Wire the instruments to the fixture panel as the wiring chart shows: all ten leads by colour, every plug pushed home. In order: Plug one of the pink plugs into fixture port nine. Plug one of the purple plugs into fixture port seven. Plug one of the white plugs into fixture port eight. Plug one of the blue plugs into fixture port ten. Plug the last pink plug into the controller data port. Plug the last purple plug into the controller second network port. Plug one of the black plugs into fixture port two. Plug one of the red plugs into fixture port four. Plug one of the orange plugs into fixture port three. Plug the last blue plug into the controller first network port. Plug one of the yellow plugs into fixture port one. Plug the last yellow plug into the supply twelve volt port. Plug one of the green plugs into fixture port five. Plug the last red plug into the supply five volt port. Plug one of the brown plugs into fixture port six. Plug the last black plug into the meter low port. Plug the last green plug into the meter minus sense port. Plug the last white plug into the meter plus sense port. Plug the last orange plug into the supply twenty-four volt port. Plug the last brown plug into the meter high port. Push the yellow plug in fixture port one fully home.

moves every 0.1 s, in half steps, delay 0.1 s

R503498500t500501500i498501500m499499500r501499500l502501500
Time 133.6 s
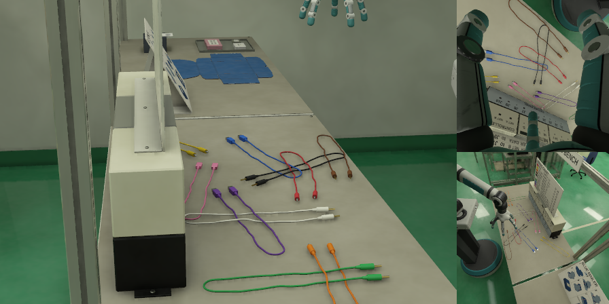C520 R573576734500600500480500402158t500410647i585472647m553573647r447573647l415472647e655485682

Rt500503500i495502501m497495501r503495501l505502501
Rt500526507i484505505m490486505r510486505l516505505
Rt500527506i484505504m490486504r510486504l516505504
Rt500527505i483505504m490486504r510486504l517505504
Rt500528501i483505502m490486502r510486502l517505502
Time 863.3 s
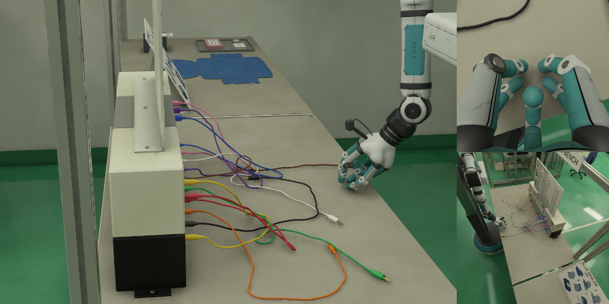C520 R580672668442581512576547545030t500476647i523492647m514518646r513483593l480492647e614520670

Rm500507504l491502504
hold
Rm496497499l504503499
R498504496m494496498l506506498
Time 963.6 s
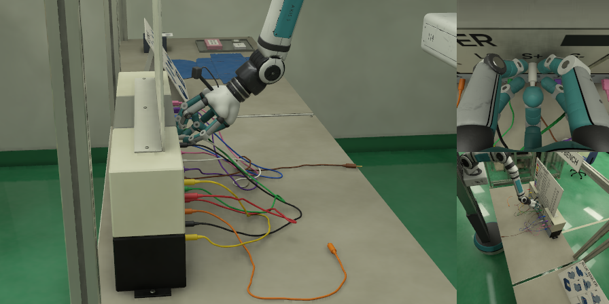C520 R475631643424564491545562565028t500476647i523493647m512517647r513483593l480494647e558498627

R521476501
R534468502
R550462505501500499500
R562460506
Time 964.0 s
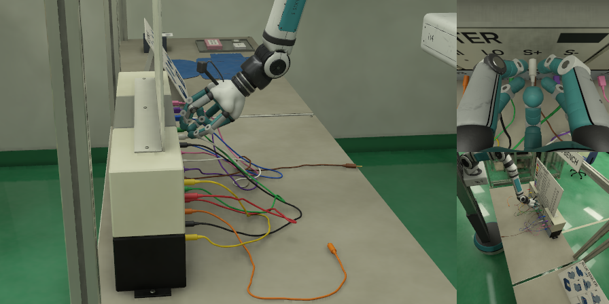C520 R479627644424564491545562565028t500476647i523493647m512517647r513483593l481494647e560493628

R565464506500500497500
R560470506
R545478504
R530488500i500499500
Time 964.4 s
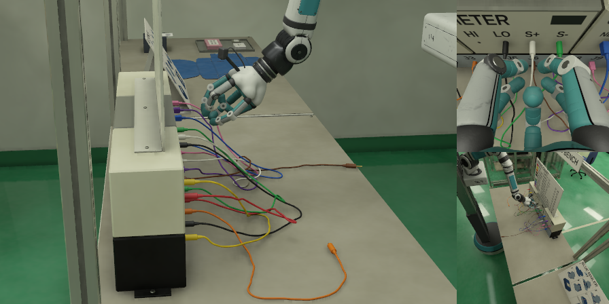C520 R494619646425566491546561565028t500476647i523493647m512517647r513483593l481494647e569482630

R516494501
hold
hold
hold
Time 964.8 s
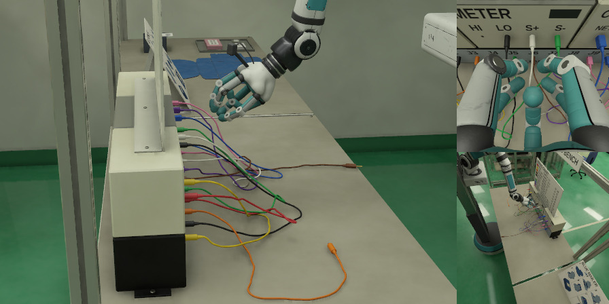C520 R496618646425566491546561565028t500476647i523492647m512517647r513483593l481494647e570481630

R503498497 B500497500
B500488500
B500476501
B500464502
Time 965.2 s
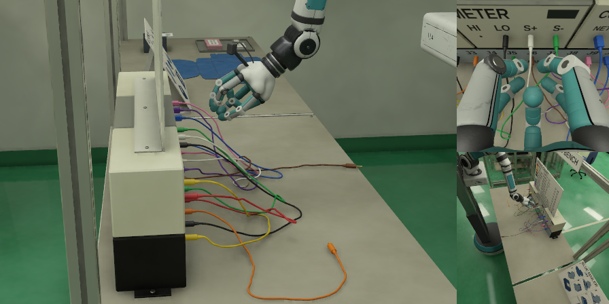C520 R496618649425566491546560565028t500476647i523492647m512517647r513483593l481494647e569481635

B500455502
B500448502
B500444502
B500443502
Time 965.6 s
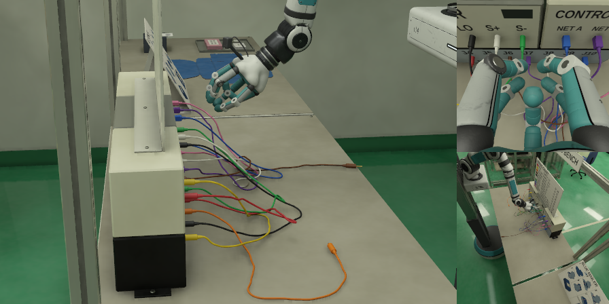C520 R493618671425566491545561565028t500476647i523492647m512517647r513483593l481494647e566481657

B499445502
B499450502
B500458501
B500468501
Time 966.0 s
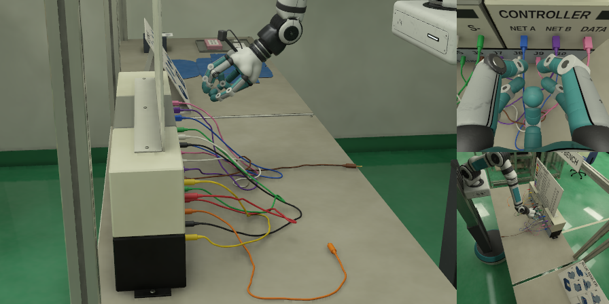C520 R490618691425566490545561565028t500476647i523492647m512517647r513483593l481494647e564481674

B500479501
hold
hold
hold
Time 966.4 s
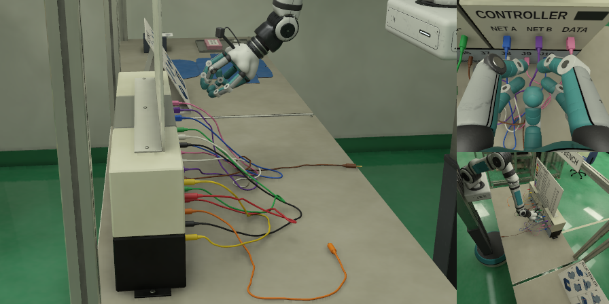C520 R489618697425566490545561566028t500476647i523492647m512517647r513483593l481494647e563481683

hold
hold
hold
hold
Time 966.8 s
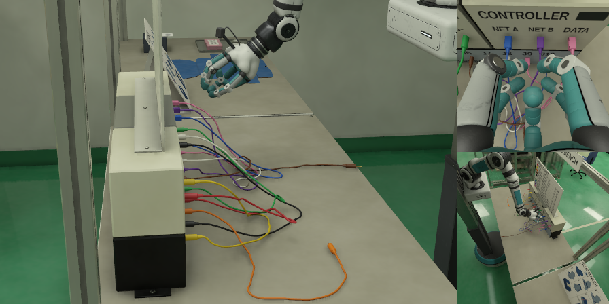C520 R489618697425566490545561566028t500476647i523492647m512517647r513483593l481494647e563481683

hold
hold
R507500493501494501500
R511502485503484500500
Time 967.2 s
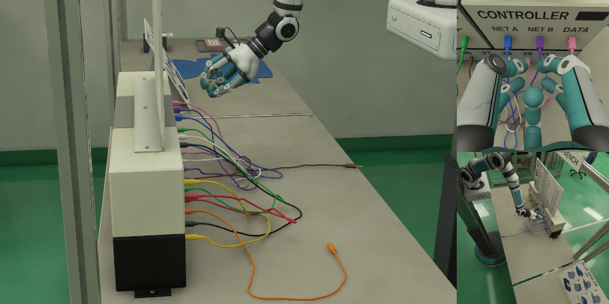C520 R489618697425566490544561566028t500476647i523492647m512517647r513483593l481494647e563481683

R516504474504472501500
R520506464506460503500
R525510455506450503500
R528510449507444504500
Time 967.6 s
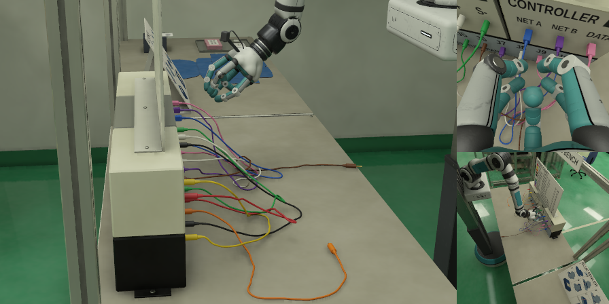C520 R493620689430566471522558578028t500476647i523492647m512517647r513483593l481494647e563483686

R531512447509440503500
R532512445509438503500
R529512445506438503500
R528512444504440504500
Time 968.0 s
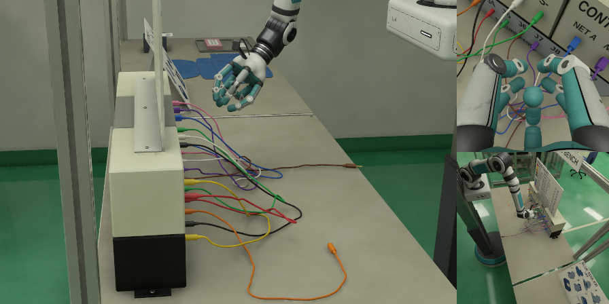C520 R500623677447567447483553583028t500476647i523492647m512517647r513483593l481494647e562486687

R529512442504440504500
R528510444506438503500
R528512444506438503500
R528512444504440504500
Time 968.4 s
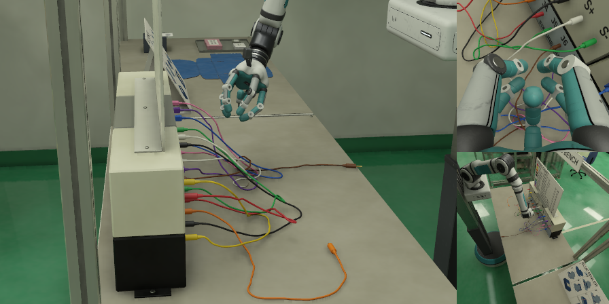C520 R507626664474568432446549569028t500476647i523492647m512517647r513483593l481494647e557490683

R529510442504440504500
R528512441504440504500
R526512442504440504500
R528512441503440503500
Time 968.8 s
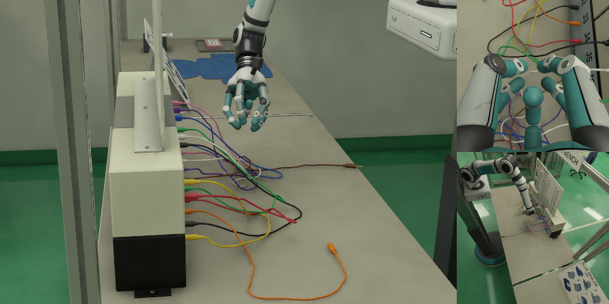C520 R513629652504570429420544539028t500476647i523492647m512517647r513483593l481494647e550494675

R528512441503440503500
R526512440503438503500
R526510440504440501500
R527512438504440501500
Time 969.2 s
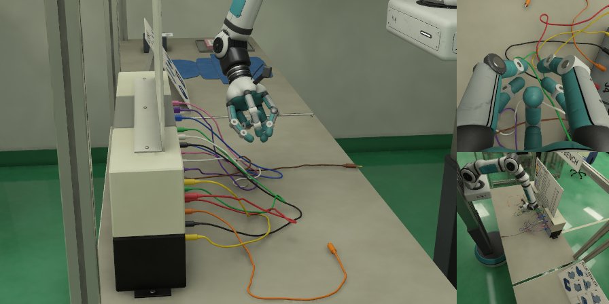C520 R520632639534572439409542500028t500476647i523492647m512517647r513483593l481494647e543497662

R529512439503440503500
R529512439503440503500
R527512438504440501500
R529512437504440501500
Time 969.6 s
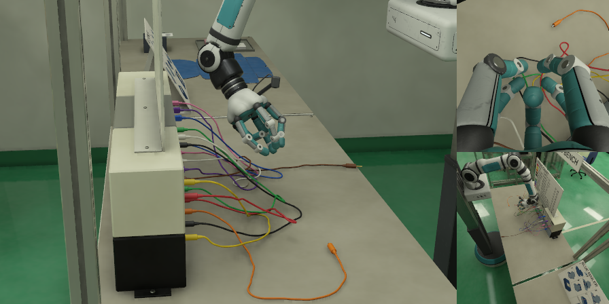C520 R525635628553574459416541466028t500476647i523492647m512517647r513483593l481494647e540498650

R530512438503440500500
R532512439503440500500
R530512438504440501500
R530512438504440501500
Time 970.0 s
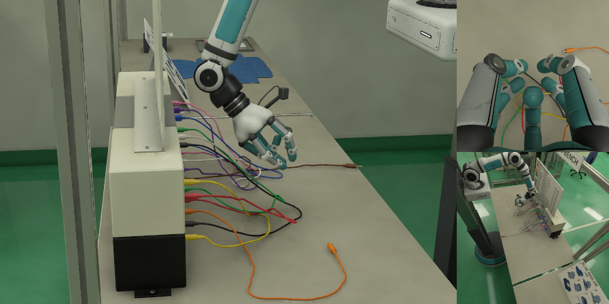C520 R532638615565575488439543433028t500476647i523492647m512517647r513483593l481494647e538501630

R532512437506440500500
R533512438506440500500
R533512438504440501500
R535512439506440503500
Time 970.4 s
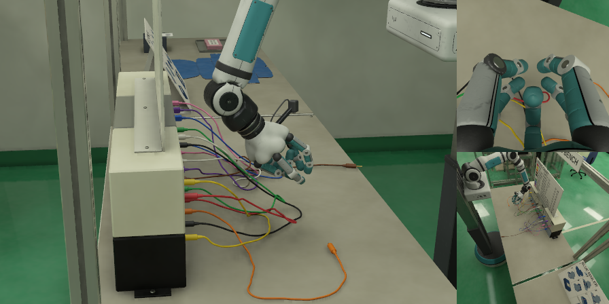C520 R539641602563575522475546415028t500476647i523492647m512517647r513483593l481494647e542503608

R535512439507440501500
R536512438507440501500
R535512439507440501500
R536514441507440501500
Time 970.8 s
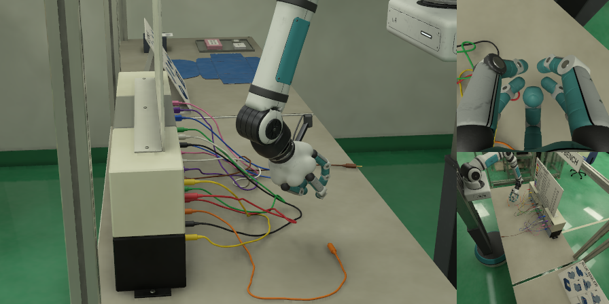C520 R546644589545573551515550415028t500476647i523492647m512517647r513483593l481494647e552506587

R539514441509442503500
R537514439507442504500
R536514441507442504500
R536516443509444505500
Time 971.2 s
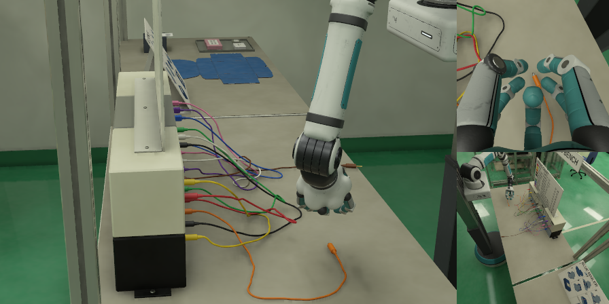C520 R553648574512569571552556436028t500476647i523492647m512517647r513483593l481494647e571512565

R531526452507450504500
R526538464506460503500
R518546478503474503500
R511548488501486501500
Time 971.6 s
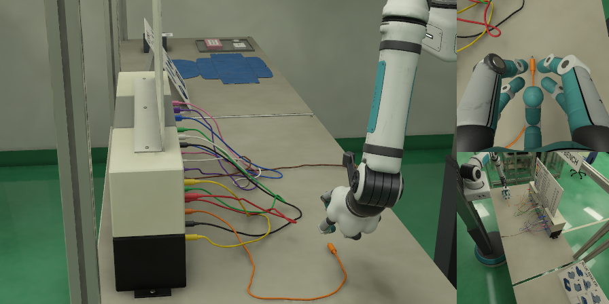C520 R558656565488566574567561457028t500476647i523492647m512517647r513483593l481494647e584521557

R506540497
R501528501499498501500
R501512501
R503502503
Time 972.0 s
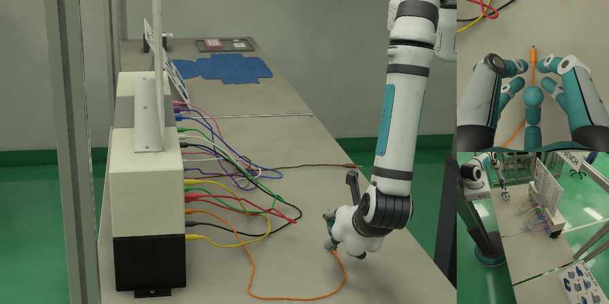C520 R559663565486565574568561459028t500476647i523492647m512517647r513483593l481494647e585528556

hold
R501498501500500500500
hold
hold
hold
